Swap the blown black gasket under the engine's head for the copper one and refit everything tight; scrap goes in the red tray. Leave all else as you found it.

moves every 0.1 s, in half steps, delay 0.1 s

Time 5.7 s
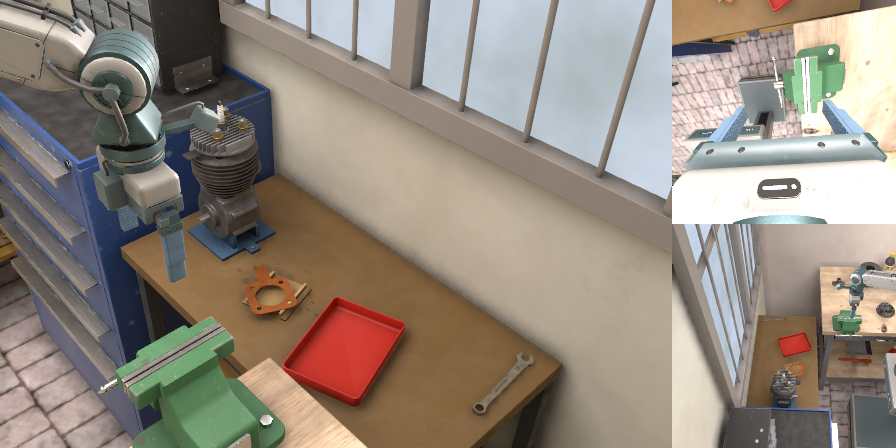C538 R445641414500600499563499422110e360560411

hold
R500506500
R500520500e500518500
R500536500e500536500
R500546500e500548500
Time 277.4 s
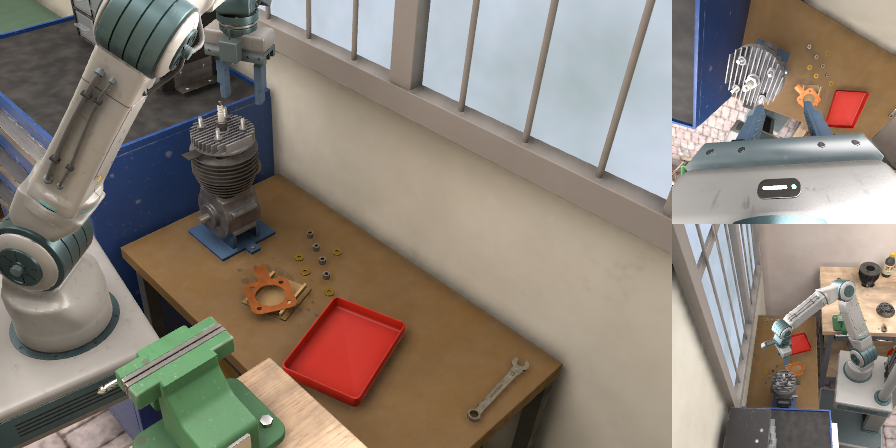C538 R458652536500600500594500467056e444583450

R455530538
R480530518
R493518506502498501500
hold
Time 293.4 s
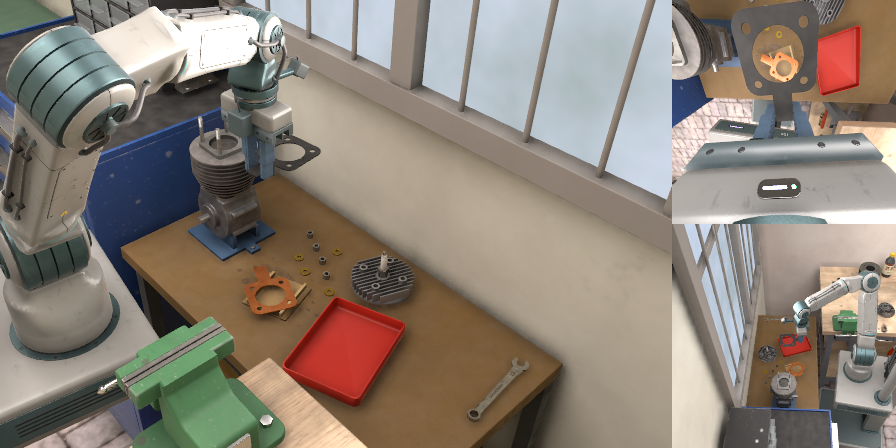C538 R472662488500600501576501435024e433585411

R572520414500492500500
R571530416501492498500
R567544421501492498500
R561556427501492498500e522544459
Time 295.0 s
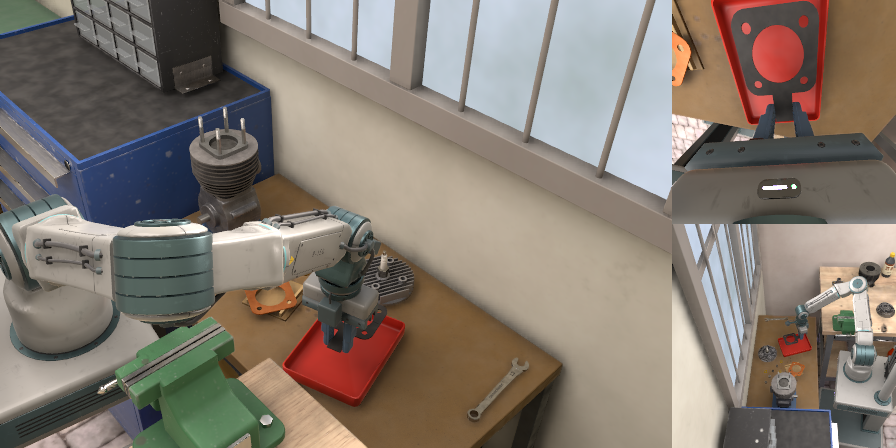C538 R503723451499600500588500453024e456624388

R500506500500500500500
hold
hold
hold
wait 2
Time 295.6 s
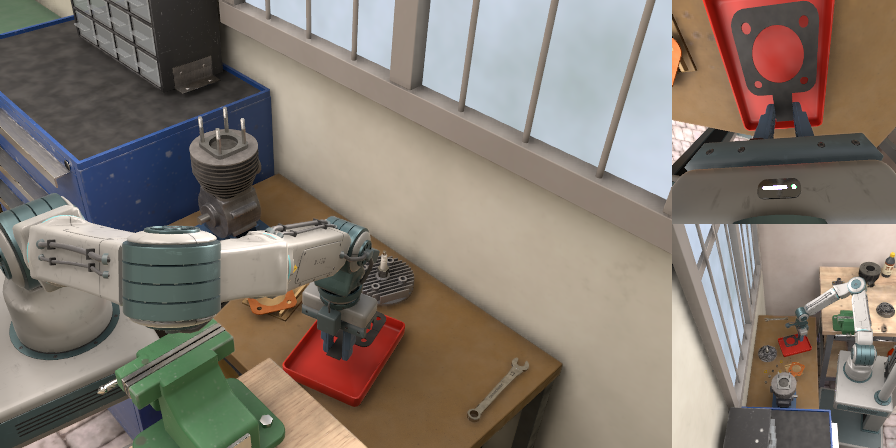C538 R503726451500600500588500453024e457625388

R500498500
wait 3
R496512500
R492526499
R490538498
R492542499e511526498
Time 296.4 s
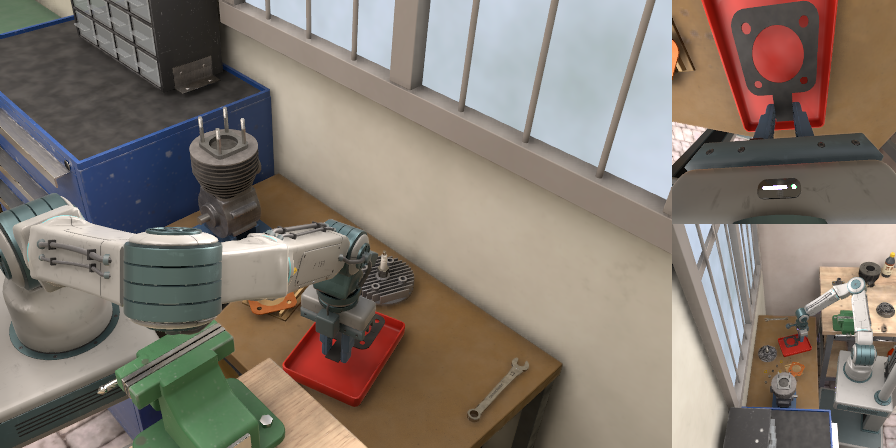C538 R502727451500600500588500453024e458626388

R496536500e510528495
R497526501e509518499
R500514500
R500506500
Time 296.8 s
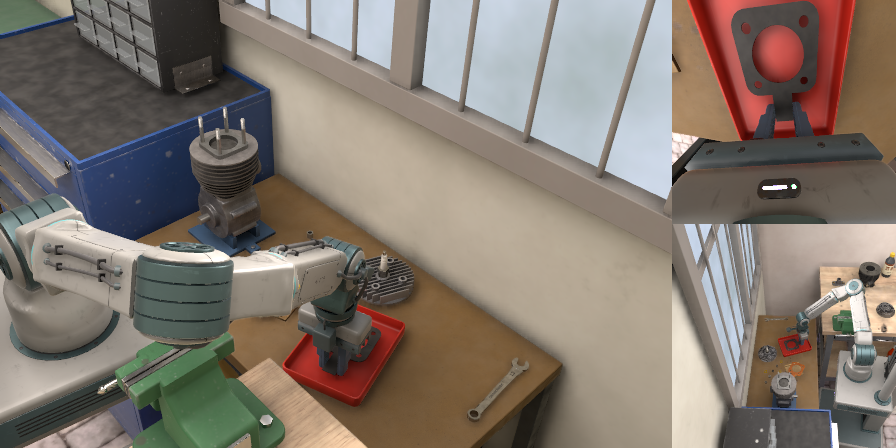C538 R501735450500600500588500453024e460631387

R500502500
hold
hold
R500500500500500500514
hold
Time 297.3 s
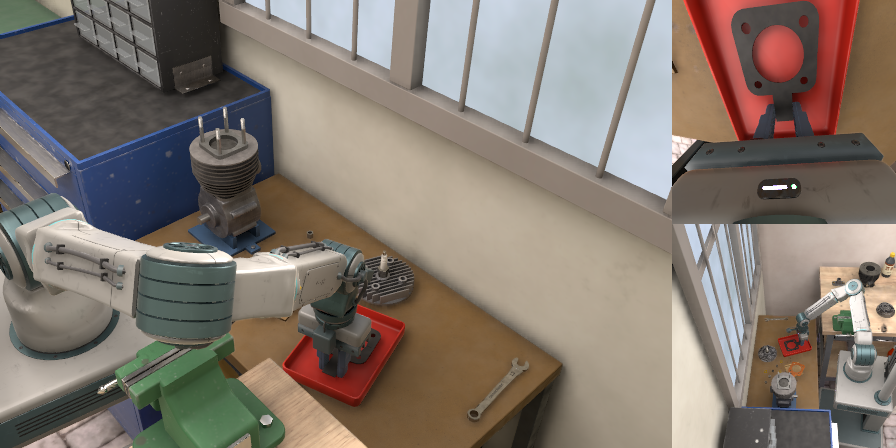C538 R501736451500600500588500453024e461631388

hold
hold
hold
hold
R500486500
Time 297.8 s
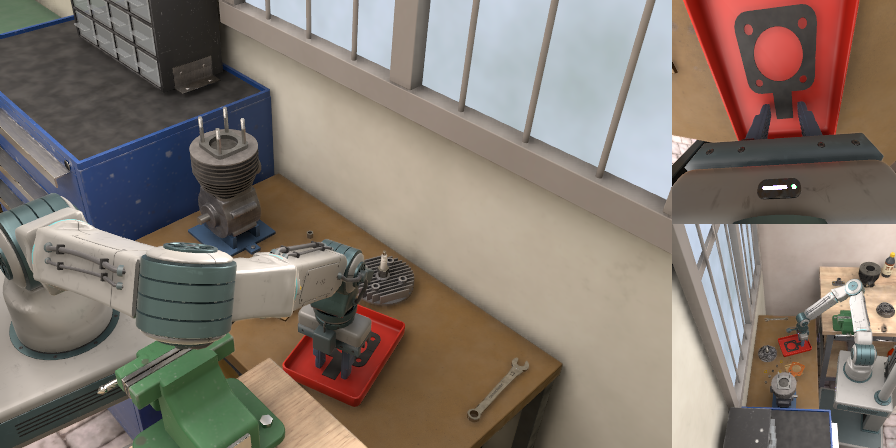C538 R501736451500600500588500453038e461631388

R500470500
R498452499500496500500
R497440501500490500500e476470495
R495428509500480500500e475466497
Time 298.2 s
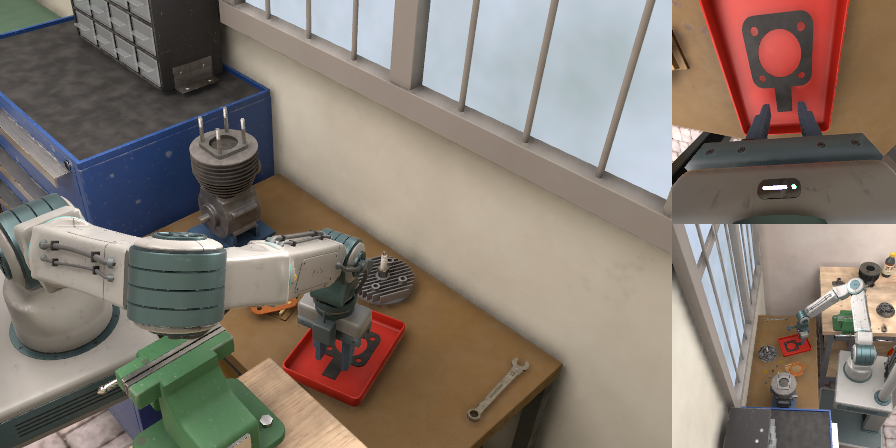C538 R501729450500600500589500454038e459627388

R488424521500472500540e478464502
R470446549500466500540e496470516
R455476572500466500540e518484531
R446494589500466500518e533492541
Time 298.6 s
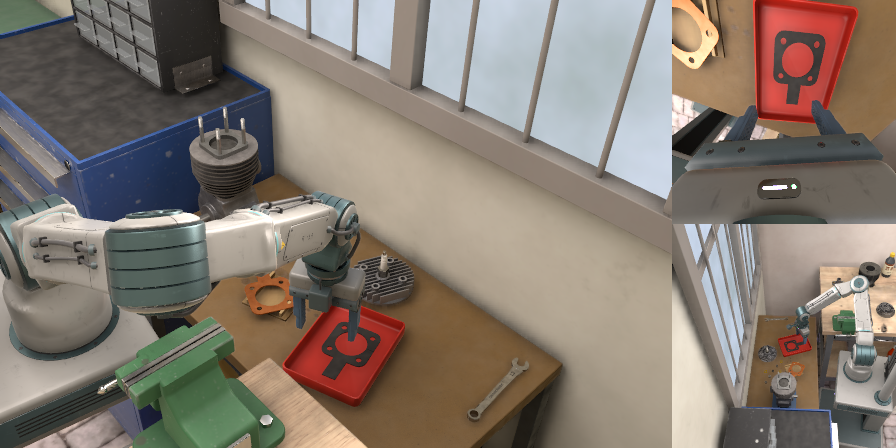C538 R497717457500600500596500473092e455621388

R444500590500466500500e539496548
R443500592500466500500e543500555
R443500591500466500500e543500560
R443500591502468501500e543502566
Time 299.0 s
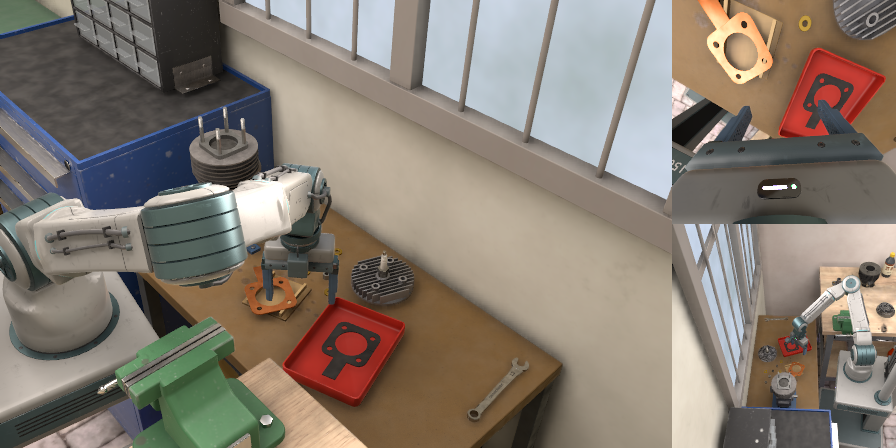C538 R485716476500600500600500497096e462619398

R444500590502468501500e543504571
R444500590500468500500e545506578
R447504587499468502500e543512581
R459518566499470502500
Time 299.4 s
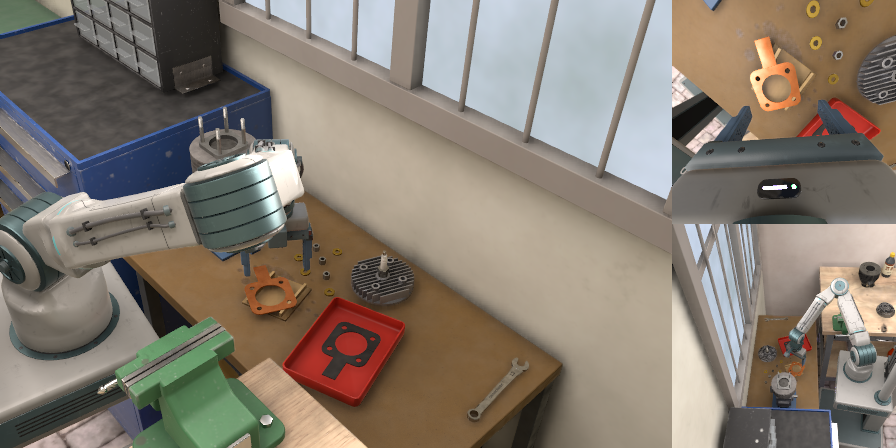C538 R474717494500600500598500520096e471620413

R476530540502474501500
R489528517
R496516505500494500500
R500506500
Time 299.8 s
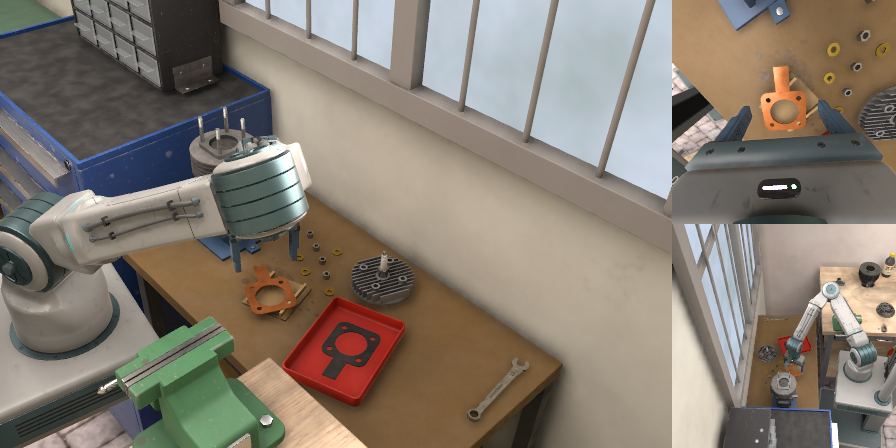C538 R469722502500600500594500534096e477623423

R500502500500500500500
hold
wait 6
R496510509500500500460
R492524520500502500460
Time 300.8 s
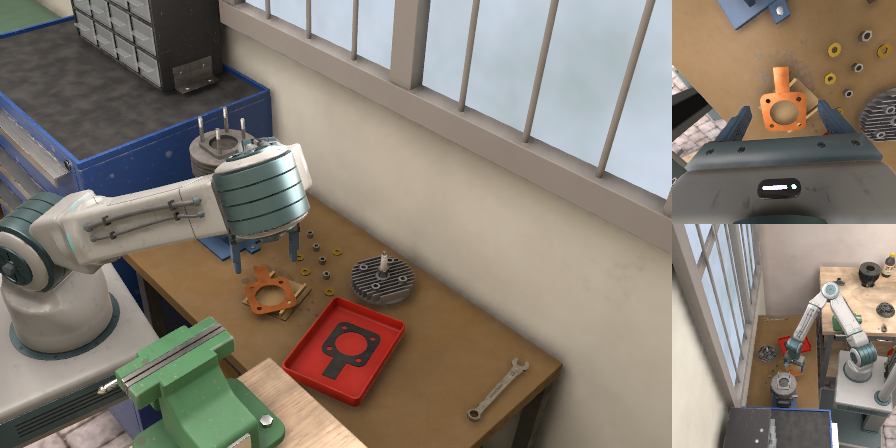C538 R469722502500600500594500534096e478624424

R487540534500502500460e525530542
R485548537500502500481e527538547
R487542527500502500500e522532538
R494530515
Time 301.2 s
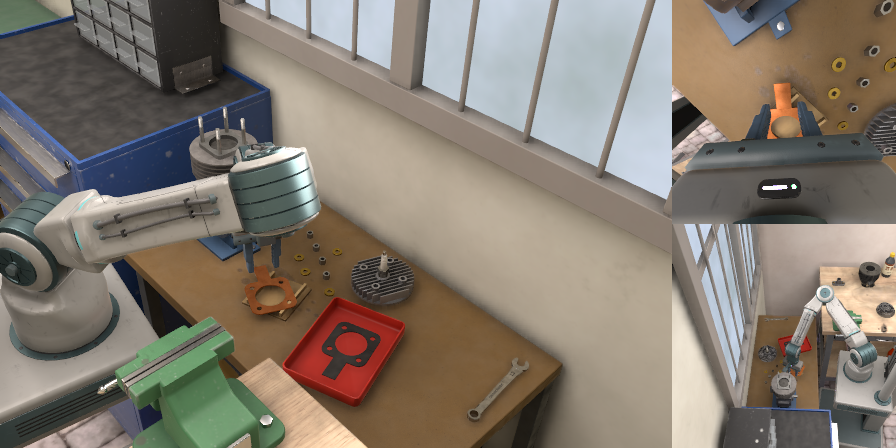C538 R467728507500600500594500533039e482629431

R499514504
hold
hold
hold
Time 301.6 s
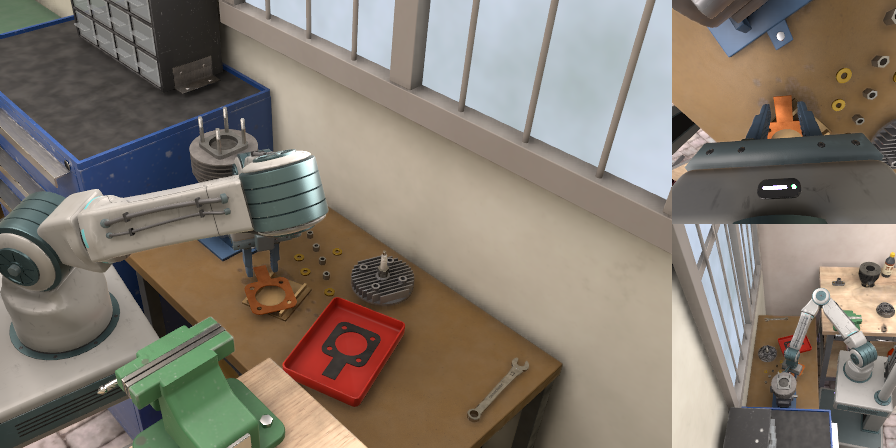C538 R466733510500600500595500533038e483632435

R500502500
R500506500
R500508500
R500508500
R500500500
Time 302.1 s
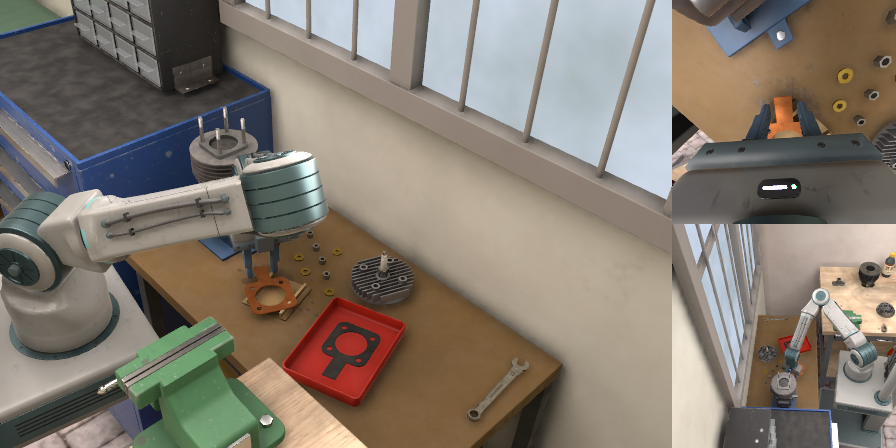C538 R466734509500600500595500533038e484632435

hold
hold
hold
hold
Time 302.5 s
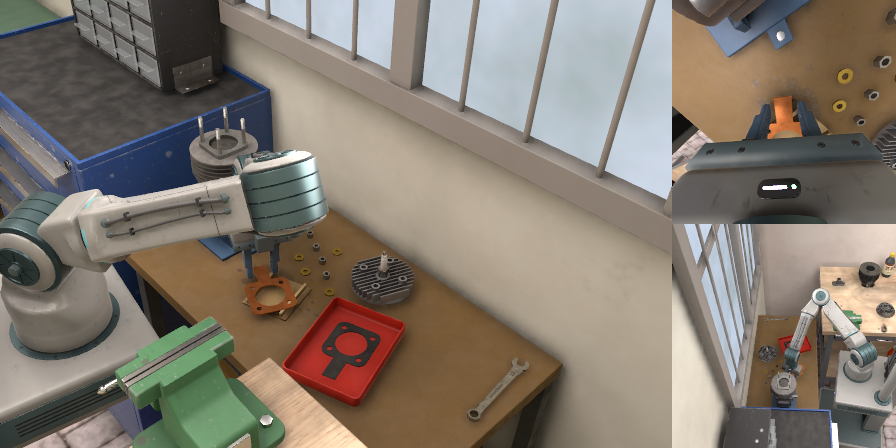C538 R466734510500600500595500533038e484632435

hold
R500500500500500500462
hold
hold
hold
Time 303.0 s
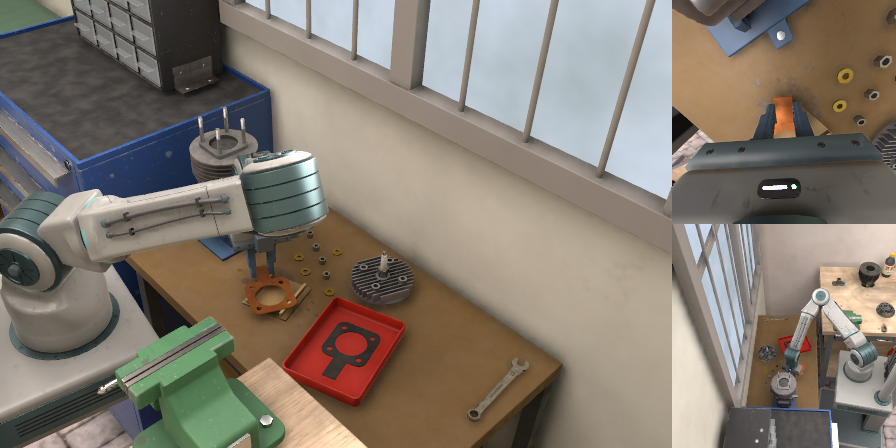C538 R466734509500600500595500533024e484632435

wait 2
R500484500
R500466500
R498444499500490500500
R498428499500476500500e480464479
R500408500500460500500e477460472
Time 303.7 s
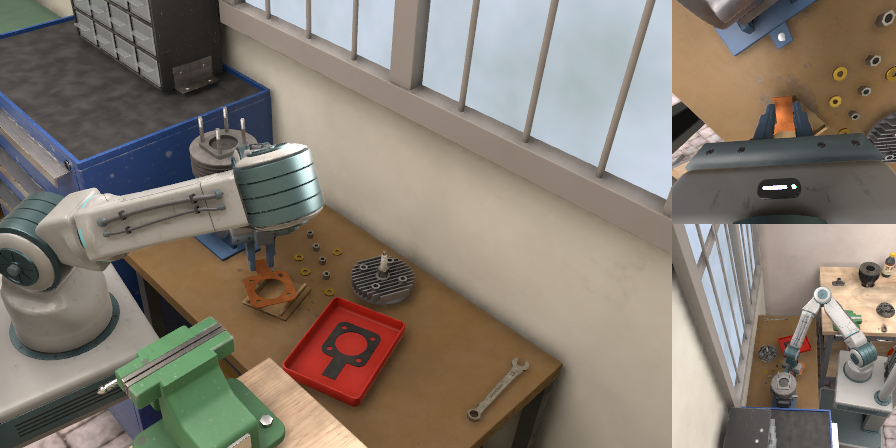C538 R466730509500600500594500533024e482628433

R500394500500448500500e474460468
R500388500500444500500e471460469
R497388501500444500500e474468473
R492388505500442500500e479476481
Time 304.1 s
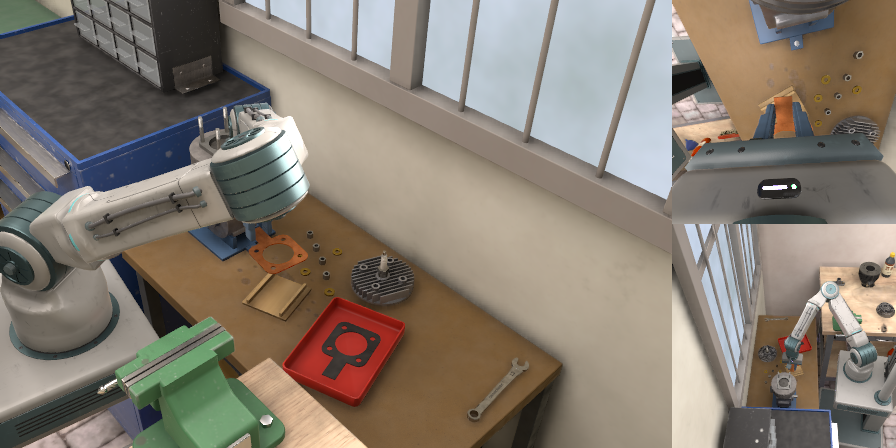C538 R466707510500600500578500563024e476619427

R487388510500438500500e487482490
R479392515500434500500e492486503
R472394523500430500500e498488516
R460402532500424500500e506494534
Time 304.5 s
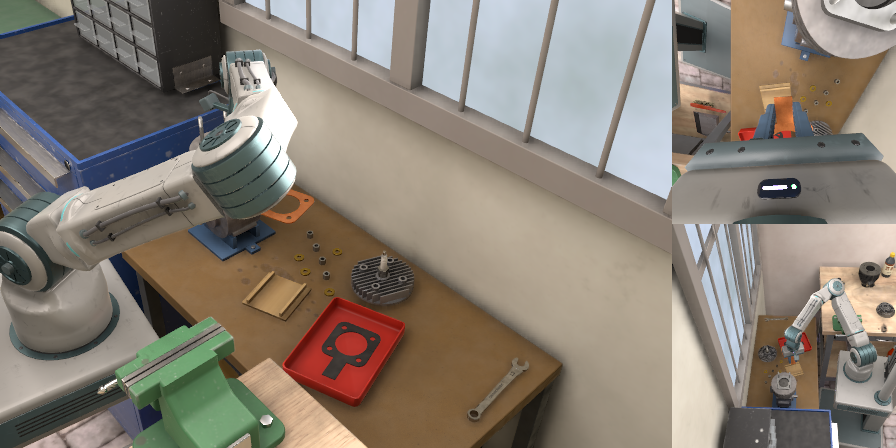C538 R464684511500600500544500590024e473615424

R450412541500420500500e510496551
R438428549500420500500e514498568
R429444556500420500500
R420462561500422500500
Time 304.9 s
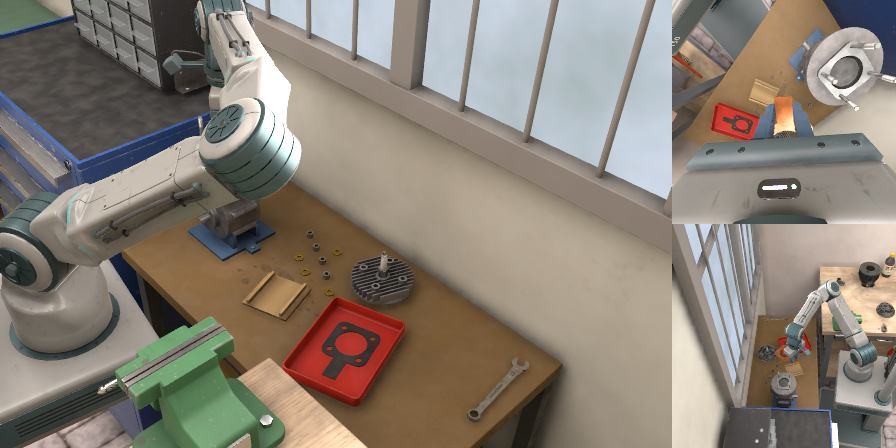C538 R456668518500600500498500600024e474614434

R420482563500426500500
R432506553500436500500
R453526538502450501500
R478528517502472501500e513526533
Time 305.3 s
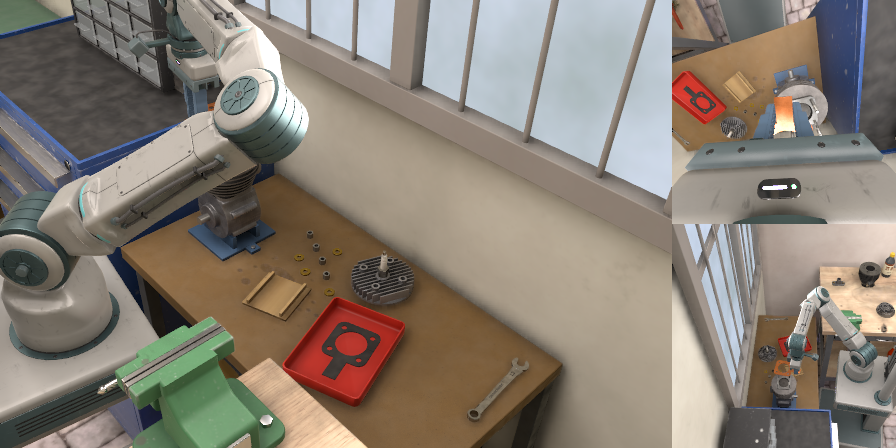C538 R438662532500600499442501582024e476614453

R494520504502488501500
R500512500
hold
hold
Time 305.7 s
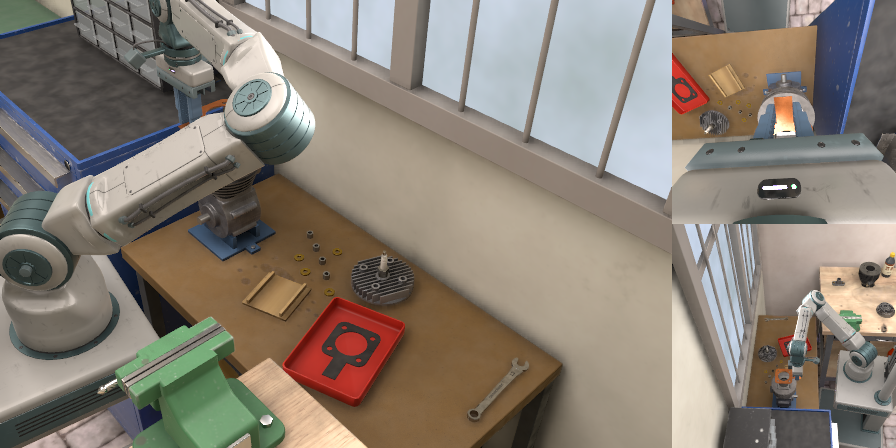C538 R435666534499600500432500573024e478618457

R500500500
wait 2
R500500500
R500504500
R500506500501500498500
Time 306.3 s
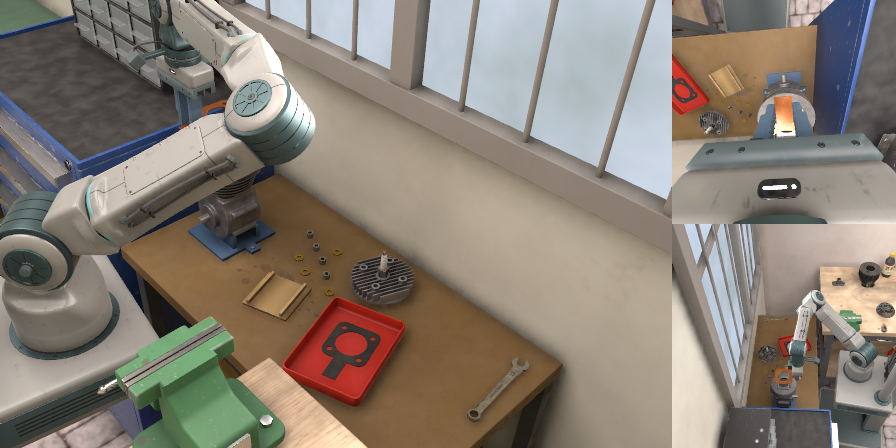C538 R435667534500600500432500573024e478618457

R500508500
R500508500
R500508500
R500506500
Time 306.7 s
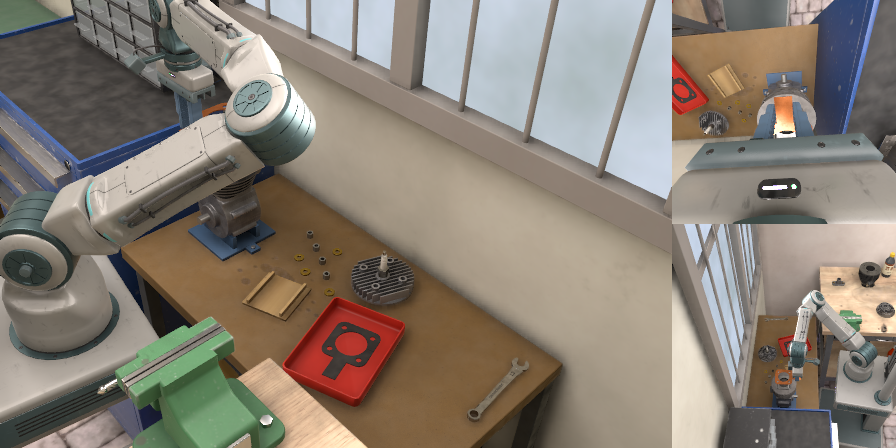C538 R435669534500600500432500573024e478619457

R500504500
hold
hold
hold
R500508500
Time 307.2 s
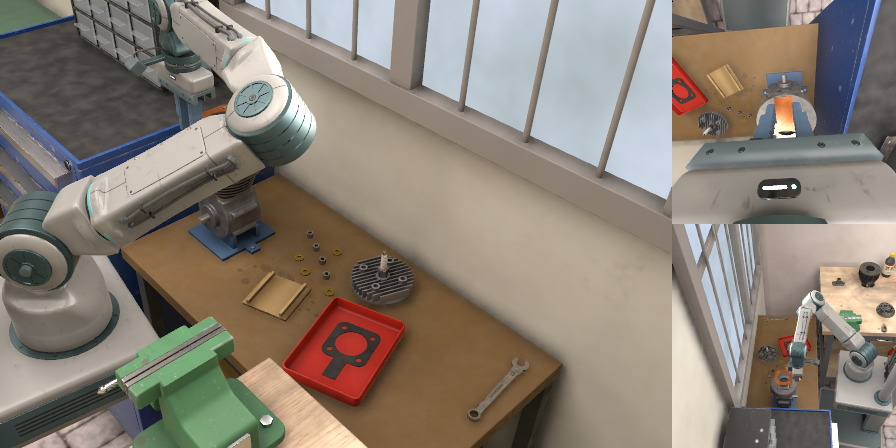C538 R435669534500600500432500573024e478619458

R500518500
R500526500
R500526500
R500526500500500500500
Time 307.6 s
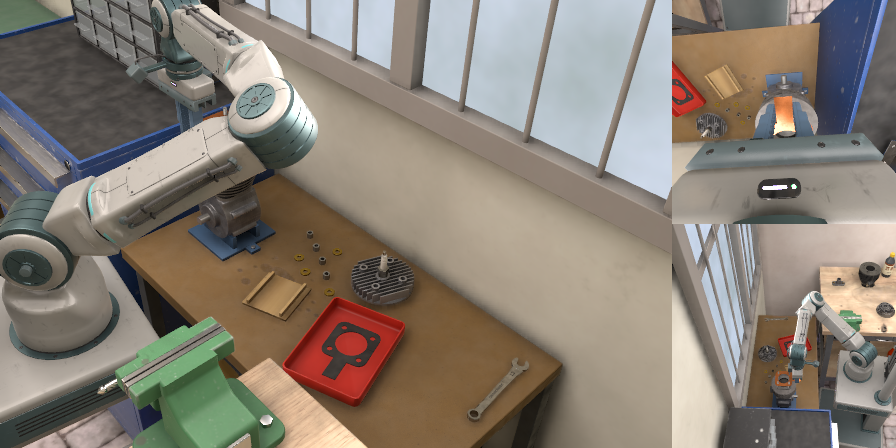C538 R435673534500600500432500573024e479620458

R500528500
R500528500
R500526500
R500520500e506514502
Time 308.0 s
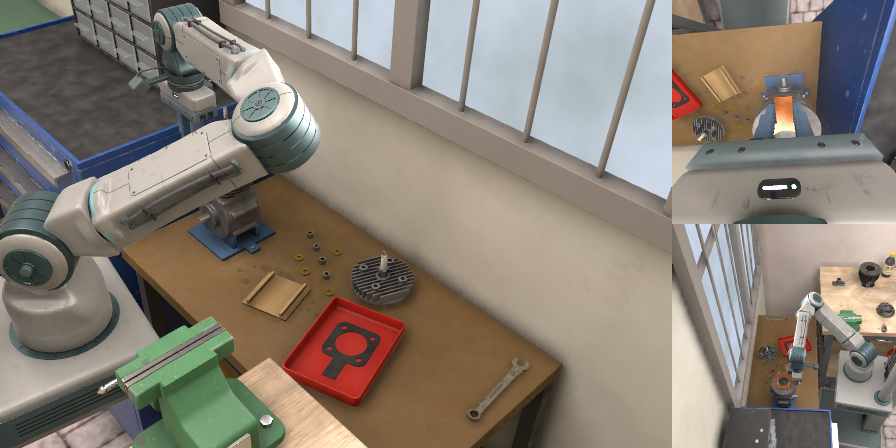C538 R435679534500600500432500573024e480622458

R500512500
R500506500
hold
hold
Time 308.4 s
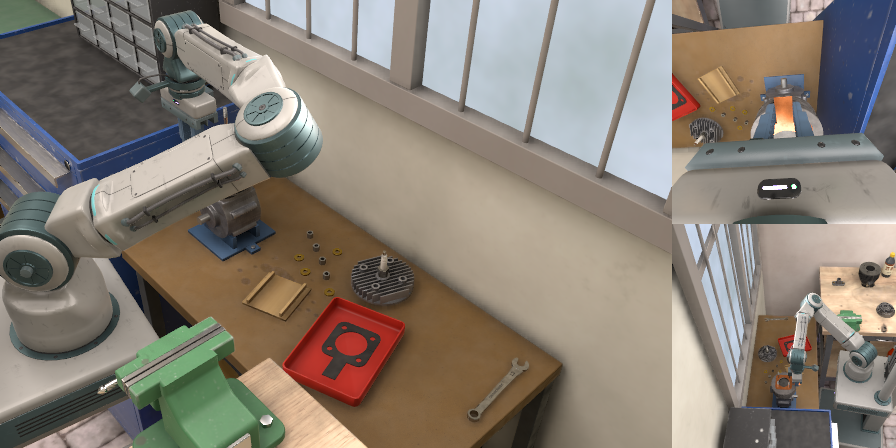C538 R435682534500600500432500573024e481624459

R501500498500500500514
hold
R500500500
hold
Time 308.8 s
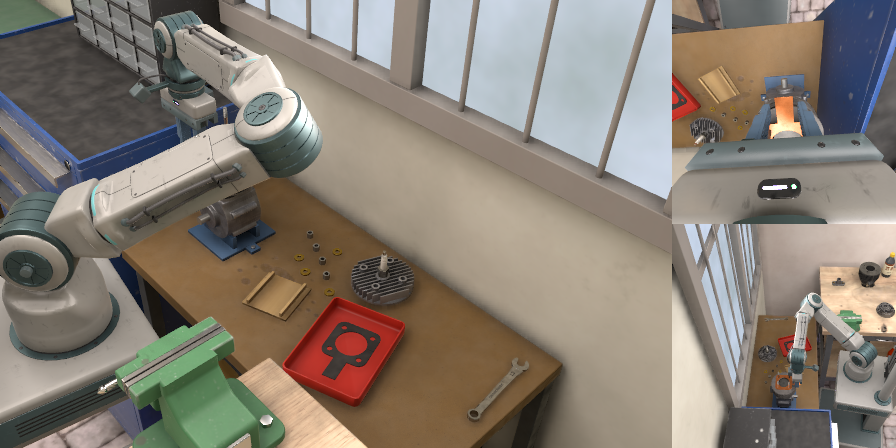C538 R435682534500600500432500573038e481624458

hold
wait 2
Re484466492
Re466430482
R498500499e450412480
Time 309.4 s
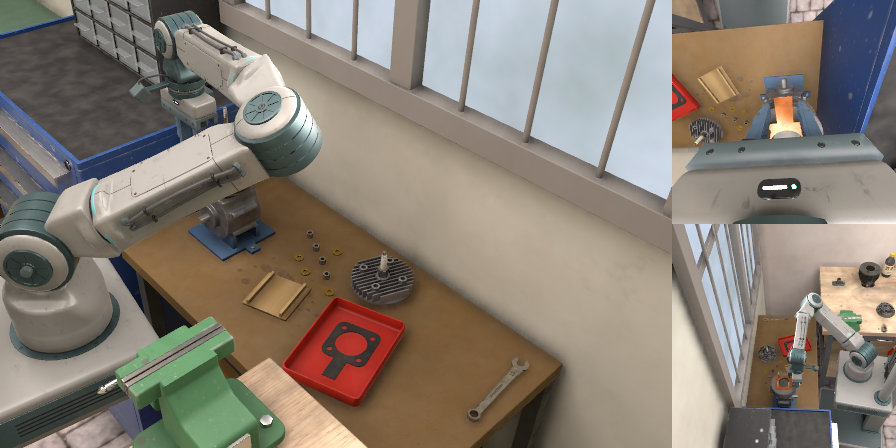C538 R435682534500600500432500573038e480622458

Re444414485
Re440418488
Re437422491
R500500500e433428495
